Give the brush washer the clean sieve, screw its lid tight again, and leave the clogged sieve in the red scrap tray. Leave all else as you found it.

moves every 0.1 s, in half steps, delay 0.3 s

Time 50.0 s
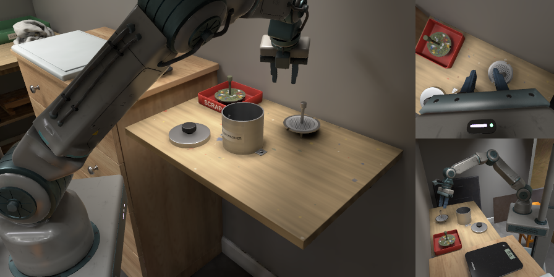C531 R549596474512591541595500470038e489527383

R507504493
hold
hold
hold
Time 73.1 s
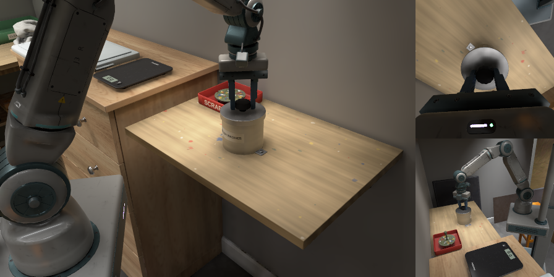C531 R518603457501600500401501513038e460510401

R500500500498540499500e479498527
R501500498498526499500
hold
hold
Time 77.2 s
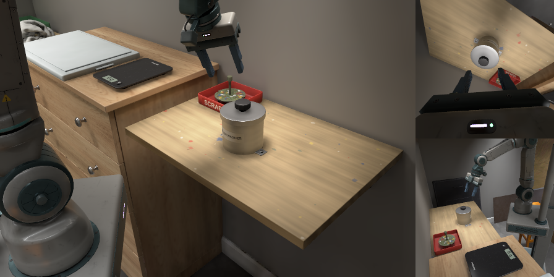C531 R507576449530592524408522532058e424497382

done
